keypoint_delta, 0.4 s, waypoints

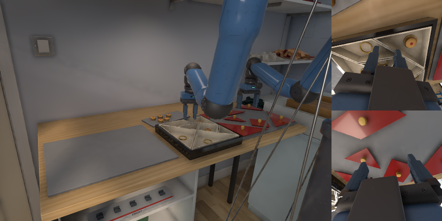R 461 352 1116, 0 100 0, 96 0 28, 94. L 130 372 972, 1 100 -1, 99 -1 13, 37. Base. Camera 438, 1 33 94, 100 -3 0

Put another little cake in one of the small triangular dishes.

R500500500 L406511575499501501499501501 B500500500
